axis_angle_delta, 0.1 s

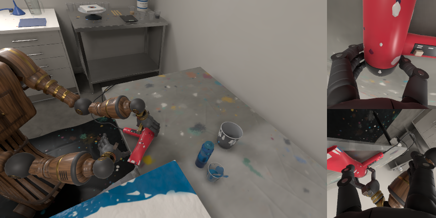R 648 109 840, -26 76 -60, -93 -2 37, 126, tips 0 -76 145, 23 74 147, 0 74 147, -23 74 147. L 765 305 790, 25 20 -95, -97 7 -24, 73, tips 0 46 145, 23 -42 147, 0 -44 147, -23 -39 147. Camera 949 -312 1595, -14 71 -69, 95 28 10

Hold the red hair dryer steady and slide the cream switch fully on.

right position: 0.0 0.0 0.0; thumb: 0.0 0.0 0.0; index: 0.0 0.0 0.0; middle: 0.0 0.0 0.0; ring: 0.0 0.0 0.0
left position: -1.0 1.3 0.0; rotation: 0.00 0.00 -1.00 12.0; gripper: 5.8; thumb: 0.0 -4.0 -1.1; index: 0.0 2.3 -0.4; middle: 0.0 2.3 -0.3; ring: 0.0 2.5 -0.5
